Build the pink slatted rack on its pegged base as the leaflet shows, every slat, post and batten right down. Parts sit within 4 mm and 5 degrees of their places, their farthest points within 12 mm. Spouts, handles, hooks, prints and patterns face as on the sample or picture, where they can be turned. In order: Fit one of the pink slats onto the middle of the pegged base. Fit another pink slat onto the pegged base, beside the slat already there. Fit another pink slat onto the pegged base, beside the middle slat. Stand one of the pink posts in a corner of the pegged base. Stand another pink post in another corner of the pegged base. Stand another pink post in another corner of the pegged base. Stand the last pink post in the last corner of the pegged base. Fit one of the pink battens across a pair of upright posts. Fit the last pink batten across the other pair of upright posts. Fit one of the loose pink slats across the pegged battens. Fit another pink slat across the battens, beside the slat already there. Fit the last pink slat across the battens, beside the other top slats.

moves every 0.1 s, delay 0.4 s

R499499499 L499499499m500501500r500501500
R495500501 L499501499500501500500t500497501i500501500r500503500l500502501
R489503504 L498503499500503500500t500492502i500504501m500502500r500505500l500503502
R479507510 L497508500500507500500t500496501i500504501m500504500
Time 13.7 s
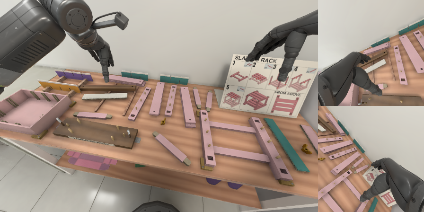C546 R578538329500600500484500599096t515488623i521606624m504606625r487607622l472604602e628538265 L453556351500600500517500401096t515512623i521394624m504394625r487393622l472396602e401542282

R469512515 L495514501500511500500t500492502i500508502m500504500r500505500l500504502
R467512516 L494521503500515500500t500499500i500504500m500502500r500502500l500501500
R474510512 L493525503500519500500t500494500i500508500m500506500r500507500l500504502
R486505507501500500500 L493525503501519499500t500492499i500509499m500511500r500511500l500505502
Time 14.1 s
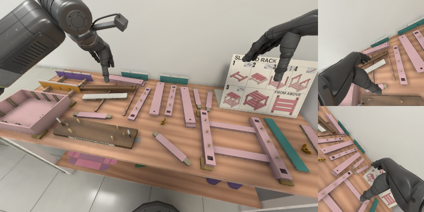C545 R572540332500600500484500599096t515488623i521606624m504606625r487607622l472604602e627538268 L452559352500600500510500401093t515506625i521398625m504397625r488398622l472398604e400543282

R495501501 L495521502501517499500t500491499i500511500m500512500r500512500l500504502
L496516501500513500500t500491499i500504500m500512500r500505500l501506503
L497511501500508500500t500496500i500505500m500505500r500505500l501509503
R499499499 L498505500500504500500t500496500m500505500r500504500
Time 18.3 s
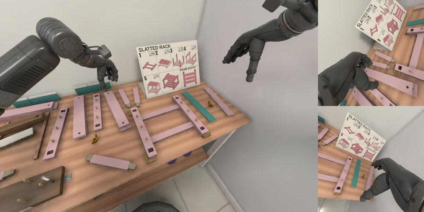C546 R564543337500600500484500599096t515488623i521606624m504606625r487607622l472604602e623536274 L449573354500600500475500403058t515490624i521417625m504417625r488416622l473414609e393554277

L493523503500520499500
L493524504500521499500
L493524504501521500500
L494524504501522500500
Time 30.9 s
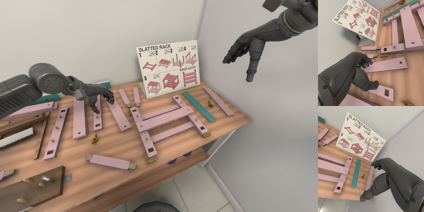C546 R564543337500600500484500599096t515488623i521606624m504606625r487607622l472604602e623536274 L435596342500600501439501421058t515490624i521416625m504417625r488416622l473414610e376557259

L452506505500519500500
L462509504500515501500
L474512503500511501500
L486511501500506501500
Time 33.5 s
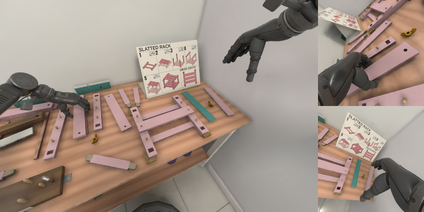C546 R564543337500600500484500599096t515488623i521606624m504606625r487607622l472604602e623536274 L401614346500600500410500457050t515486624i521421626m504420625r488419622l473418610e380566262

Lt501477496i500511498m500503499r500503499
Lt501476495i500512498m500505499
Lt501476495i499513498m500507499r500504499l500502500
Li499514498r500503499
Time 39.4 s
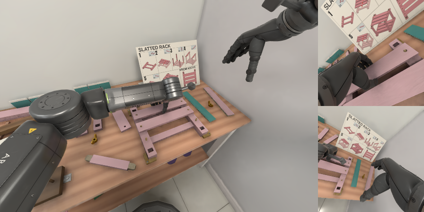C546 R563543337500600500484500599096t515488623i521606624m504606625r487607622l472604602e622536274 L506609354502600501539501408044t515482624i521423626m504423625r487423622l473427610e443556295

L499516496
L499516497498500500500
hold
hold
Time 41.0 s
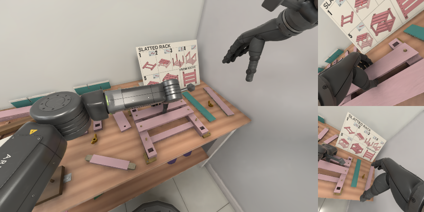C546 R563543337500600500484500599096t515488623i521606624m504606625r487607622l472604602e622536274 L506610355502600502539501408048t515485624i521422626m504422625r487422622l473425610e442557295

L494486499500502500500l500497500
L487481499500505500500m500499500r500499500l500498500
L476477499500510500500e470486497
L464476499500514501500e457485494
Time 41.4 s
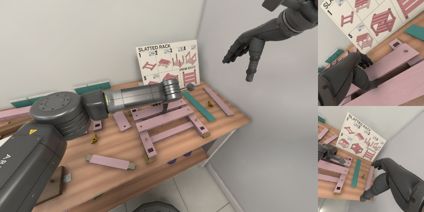C546 R563543337500600500484500599096t515488623i521606624m504606625r487607622l472604602e622536274 L505609355503600503539501408057t515490624i521417626m504418625r487417622l472416610e442557295

L454476499500517501500m500499500e446487489
L448478498500520500500e441491484
L446480498500521500500e440494479
L446483498500522500500e445497476
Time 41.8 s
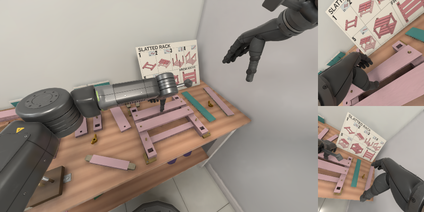C545 R563543337500600500484500599096t515488623i521606624m504606625r487607622l472604602e622536274 L497601355502600502528502404058t515490624i521417626m504417625r487416622l472414610e430552294

L447489497500521500500e450501474
L447495497500521501500e453504471
L449501496500521501500e460508472
L449504496500522501500e464509471
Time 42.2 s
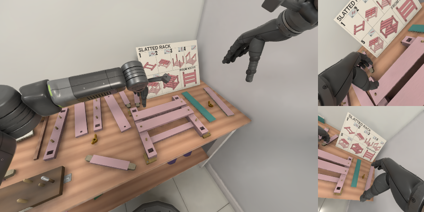C546 R564543337500600500484500599096t515488623i521606624m504606625r487607622l472604602e623536274 L477593355502600502500502400058t515490624i521417626m504416625r487416622l472414610e408549287

L449506495500522500500e469510472
L448507495500522500500e474510475
L448507495500522501500
L449507496500522501500
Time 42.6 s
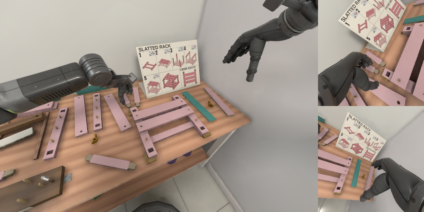C546 R564543337500600500484500599096t515488623i521606624m504606625r487607622l472604602e623536274 L456593354502600501471502404058t515490624i521417626m504416625r487416622l472414610e391551275

L449506496500521501500
L448508496500521501500
L448509496500522501500
L448510496500522501500
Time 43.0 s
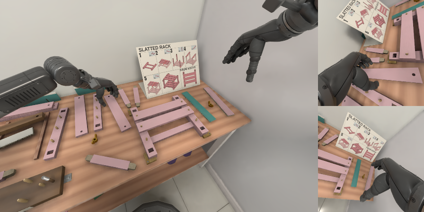C546 R564543337500600500484500599096t515488623i521606624m504606625r487607622l472604602e623536274 L436596352501600501444501417058t515490624i521417626m504416625r487416622l472414610e382555266

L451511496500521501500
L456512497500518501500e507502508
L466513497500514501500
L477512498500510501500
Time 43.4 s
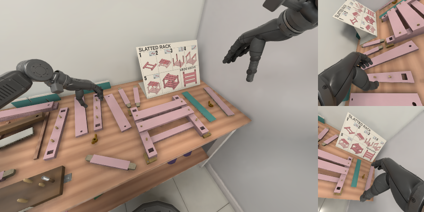C546 R564543337500600500484500599096t515488623i521606624m504606625r487607622l472604602e623536274 L415599351501600500423501436058t515490624i521417626m504416625r487416622l472414610e379560263

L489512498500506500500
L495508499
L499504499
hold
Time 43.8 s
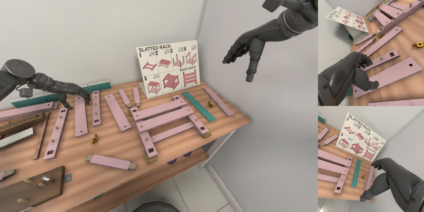C545 R564543337500600500484500599096t515488623i521606624m504606625r487607622l472604602e623536274 L402604350501600500412501452058t515490624i521417626m504416625r487416622l472414610e382561265

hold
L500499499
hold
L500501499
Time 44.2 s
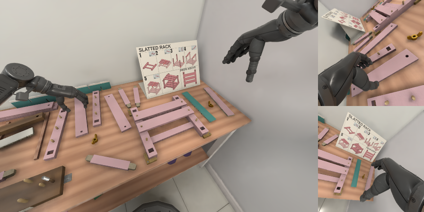C545 R564544337500600500484500599096t515488623i521606624m504606625r487607622l472604602e623536274 L400607350501600500411501455058t515490624i521417626m504416625r487416622l472414610e382562266

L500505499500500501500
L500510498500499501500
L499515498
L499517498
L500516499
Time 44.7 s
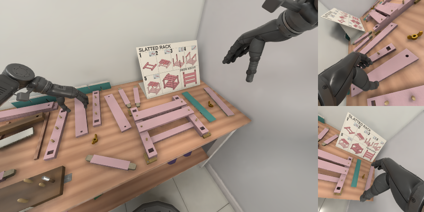C545 R564543337500600500484500599096t515488623i521606624m504606625r487607622l472604602e623536274 L400608350500600500411500455058t515490624i521417626m504416625r487416622l472414610e383563266

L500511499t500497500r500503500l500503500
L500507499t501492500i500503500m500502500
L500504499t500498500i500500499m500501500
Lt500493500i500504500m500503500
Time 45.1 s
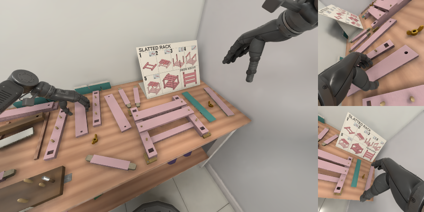C545 R564544337500600500484500599096t515488623i521606624m504606625r487607622l472604602e623536274 L400616350500600500411500454058t515490624i521417626m504416625r487416622l472414610e383566265

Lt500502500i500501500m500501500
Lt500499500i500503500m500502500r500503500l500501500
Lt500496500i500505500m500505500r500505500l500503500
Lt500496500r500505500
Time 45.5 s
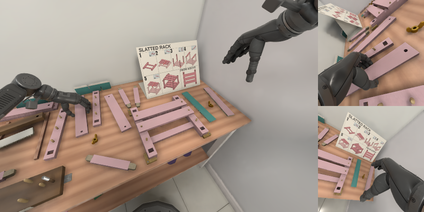C545 R564543337500600500484500599096t515488623i521606624m504606625r487607622l472604602e623536274 L400617350500600500411500454052t515485624i521418625m504418625r487419622l472417610e383567266

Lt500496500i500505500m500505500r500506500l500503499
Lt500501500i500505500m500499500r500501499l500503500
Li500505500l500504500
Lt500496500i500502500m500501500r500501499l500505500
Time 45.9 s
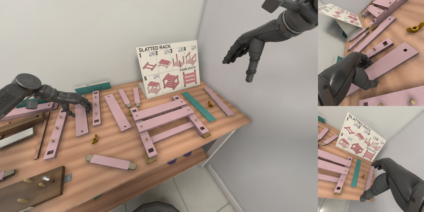C545 R564544337500600500484500599096t515488623i521606624m504606625r487607622l472604602e623536274 L400617350500600500411500454048t515484624i521421626m504422625r487422622l472419610e383567266

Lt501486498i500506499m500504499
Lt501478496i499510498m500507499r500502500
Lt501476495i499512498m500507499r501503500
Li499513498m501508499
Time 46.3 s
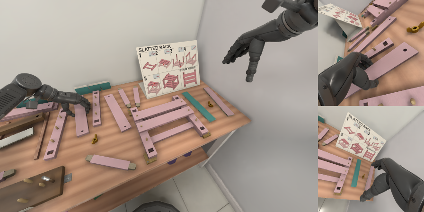C545 R564544337500600500484500599096t515488623i521606624m504606625r487607622l472604602e623536274 L400617350500600500411500454048t515485625i521423626m504422625r487423621l472424609e383567266

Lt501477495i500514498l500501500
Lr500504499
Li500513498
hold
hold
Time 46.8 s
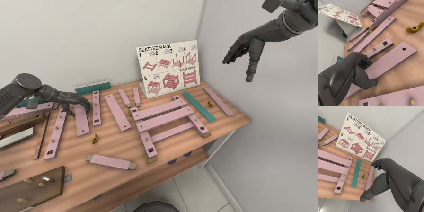C545 R564544337500600500484500599096t515488623i521606624m504606625r487607622l472604602e623536274 L400617350500600500411500454044t516482624i521423625m504423625r488424621l472427609e383567266

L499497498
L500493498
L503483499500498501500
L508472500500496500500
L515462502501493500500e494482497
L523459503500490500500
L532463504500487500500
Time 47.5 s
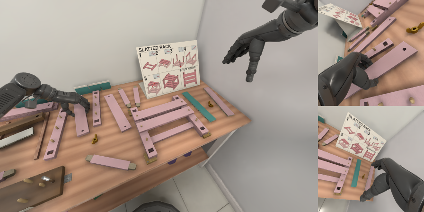C546 R564543337500600500484500599096t515488623i521606624m504606625r487607622l472604602e623536274 L401613350499600500412499453044t516483624i521423625m504424625r487424621l472427609e382566265

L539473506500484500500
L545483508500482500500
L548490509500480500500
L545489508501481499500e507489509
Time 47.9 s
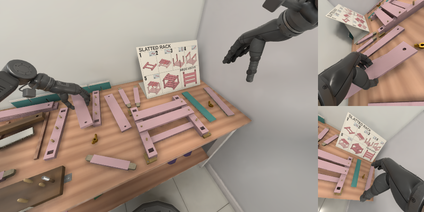C546 R564543337500600500484500599096t515488623i521606624m504606625r487607622l472604602e623536274 L410599351499600500420499441044t516483624i521423625m504424625r487424621l472427609e380559264

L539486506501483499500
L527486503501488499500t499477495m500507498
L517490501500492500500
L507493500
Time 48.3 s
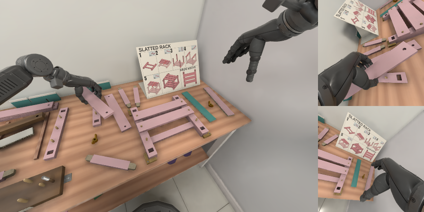C546 R564543337500600500484500599096t515488623i521606624m504606625r487607622l472604602e623536274 L427595355499600500435499424044t516483624i521423625m504424625r487424621l472427609e382556266

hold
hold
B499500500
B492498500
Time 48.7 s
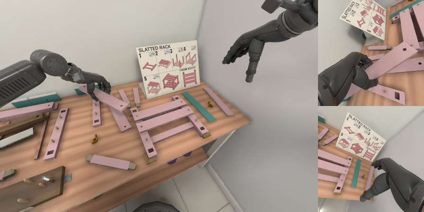C545 R564544337500600500484500599096t515488623i521606624m504606625r487607622l472604602e623536274 L435591356499600500445500416044t515483624i521423625m504424625r487424621l472427609e384552268

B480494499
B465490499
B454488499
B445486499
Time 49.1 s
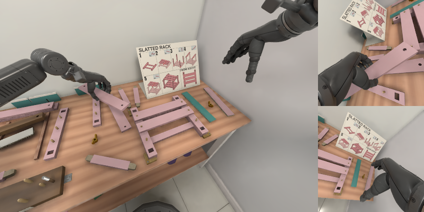C546 R564544337500600500484500599096t515488623i521606624m504606625r487607622l472604602e624536273 L435591356500600500445500416044t515483624i521423625m504424625r487424621l472427609e384552268

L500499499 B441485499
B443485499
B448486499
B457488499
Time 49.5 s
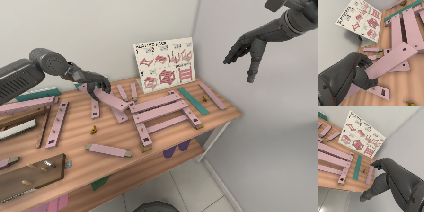C546 R564543336500600501484499599096t515488623i521606624m504606625r487607622l472604602e624536273 L435590355499600500445500416044t515483624i521423625m504424625r487424621l472427609e383552267

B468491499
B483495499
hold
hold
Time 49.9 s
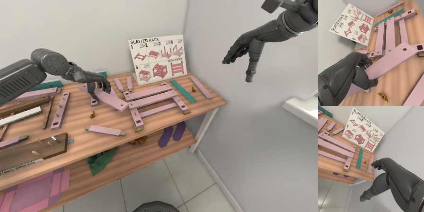C545 R564544337500600500484500599096t515488623i521606624m504606625r487607622l472604602e623536275 L434591357499600500445500416044t515483624i521423625m504424625r487424621l472427609e384553270

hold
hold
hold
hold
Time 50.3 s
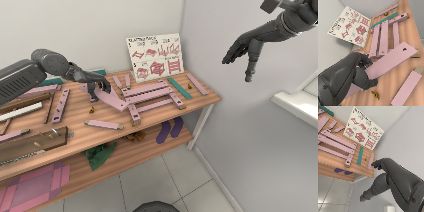C545 R563544337500600500484500599096t515488623i521606624m504606625r487607622l472604602e623536275 L434591357499600500445500416044t515483624i521423625m504424625r487424621l472427609e384553269

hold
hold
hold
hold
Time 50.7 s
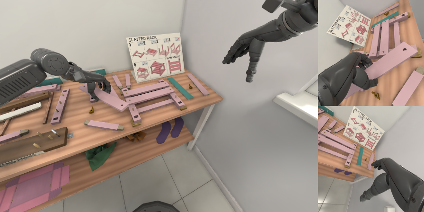C545 R564544337500600500484500599096t515488623i521606624m504606625r487607622l472604602e623536274 L435591356499600500445500416044t515483624i521423625m504424625r487424621l472427609e384552269

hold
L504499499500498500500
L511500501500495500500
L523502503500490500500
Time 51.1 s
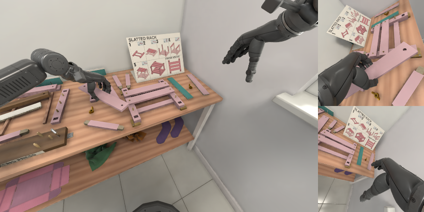C545 R564544337500600500484500599096t515488623i521606624m504606625r487607622l472604602e623536274 L435591356499600500445500416044t515483624i521423625m504424625r487424621l472427609e384552269

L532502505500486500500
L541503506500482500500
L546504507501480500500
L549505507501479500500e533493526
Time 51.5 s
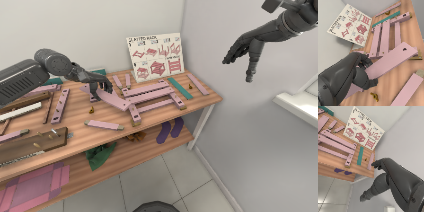C545 R564544337500600500484500599096t515488623i521606624m504606625r487607622l472604602e623536274 L441592357500600500453500412044t515483624i521423625m504424625r487424621l472427609e386552270

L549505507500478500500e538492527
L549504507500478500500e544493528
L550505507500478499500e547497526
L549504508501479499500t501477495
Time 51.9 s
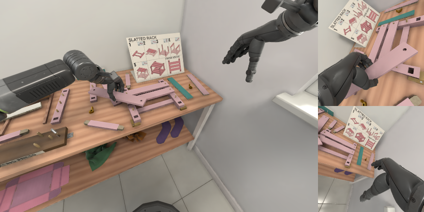C545 R564544337500600500484500599096t515488623i521606624m504606625r487607622l472604602e623536274 L459594360499600500478500402044t515483624i521423625m504424625r487424621l472427609e395550279

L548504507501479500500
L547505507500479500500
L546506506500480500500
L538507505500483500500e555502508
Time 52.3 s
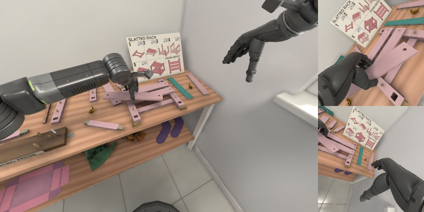C546 R564544337500600500484500599096t515488623i521606624m504606625r487607622l472604602e623536274 L476596363500600500505500400044t515483624i521423625m504424625r487424621l472427609e414548289

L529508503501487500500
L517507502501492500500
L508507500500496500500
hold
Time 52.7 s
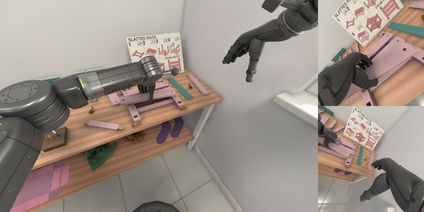C546 R564544337500600500484500599096t515488623i521606624m504606625r487607622l472604602e622536274 L494598366500600499531499405044t516483624i521423625m504424625r487424621l472427609e437549295

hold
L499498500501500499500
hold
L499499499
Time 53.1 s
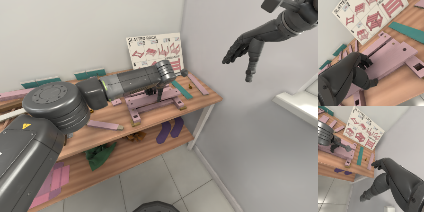C545 R563544337500600500484500599096t515488623i521606624m504606625r487607622l472604602e622536274 L499601367500600499538500408044t516483624i521423625m504424625r487424621l472427609e444550295

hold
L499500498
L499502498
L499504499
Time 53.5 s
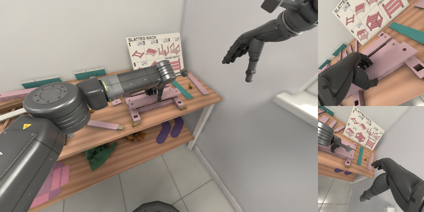C545 R563544337500600500484500599096t515488623i521606624m504606625r487607622l472604602e622536274 L499601367500600500538500408044t516483624i521423625m504424625r487424621l472427609e444550295

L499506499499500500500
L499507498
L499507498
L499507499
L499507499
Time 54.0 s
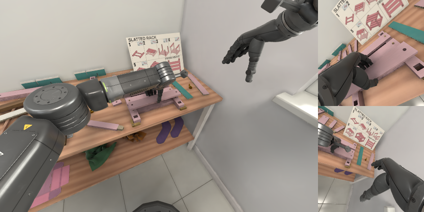C545 R563544337500600500484500599096t515488623i521606624m504606625r487607622l472604602e623536274 L499604367500600499538499408044t516483624i521423625m504424625r487424621l472427609e444551295

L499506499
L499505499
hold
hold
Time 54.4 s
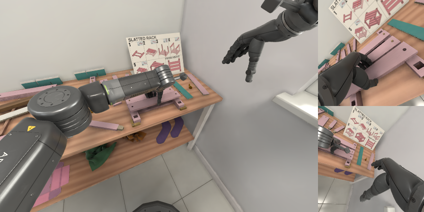C545 R563544337500600500484500599096t515488623i521606624m504606625r487607622l472604602e623536274 L499607367500600499538499408044t515483624i521423625m504424625r487424621l472427609e444553295

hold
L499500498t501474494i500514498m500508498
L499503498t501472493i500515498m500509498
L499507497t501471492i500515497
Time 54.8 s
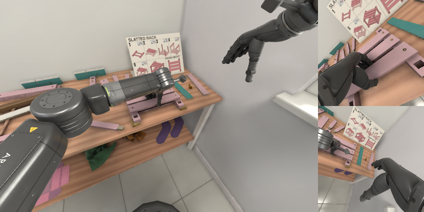C545 R563544337500600500484500599096t515488623i521606624m504606625r487607622l472604602e622536274 L499608367500600499538499408044t516483624i521423625m504424625r487424621l472427609e444554295

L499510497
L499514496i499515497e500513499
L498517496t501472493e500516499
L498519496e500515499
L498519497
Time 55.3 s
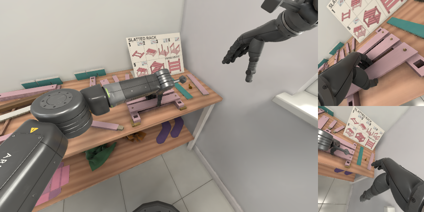C545 R563544337500600500484500599096t515488623i521606624m504606625r487607622l472604602e622536274 L499609367500600500538500408044t515482624i522423625m504423625r487424621l472427609e444555296

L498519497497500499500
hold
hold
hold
